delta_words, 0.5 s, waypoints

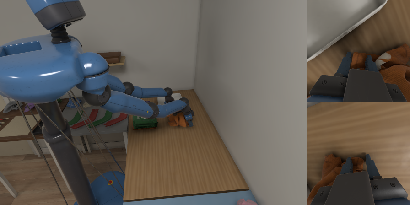R 242 871 1088, 29 94 17, 9 15 -98, 38. L 122 875 1242, 20 97 15, 75 -5 -66, 41. Camera 895, -2 53 85, 100 5 0

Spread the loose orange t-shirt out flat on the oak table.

R down 8 away 1 L down 5 away 1 tipaway 0
